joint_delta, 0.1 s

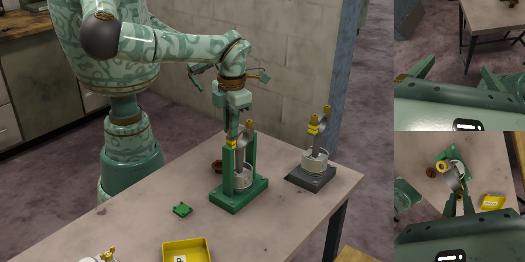R joints 34 83 -47 106 107 -93 -156, 351 -476 1032, -1 -1 -100, 43 -90 0, 16. L joints -7 43 -32 103 84 -28 118, 346 169 875, 47 -67 -57, -87 -44 -20, 110. Torso joints 469. Base. Camera 256 -1341 1555, 1 86 -52, 100 -3 -4

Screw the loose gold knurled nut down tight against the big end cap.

R503502495500498507761484 L500500500500499500501500 B500500500
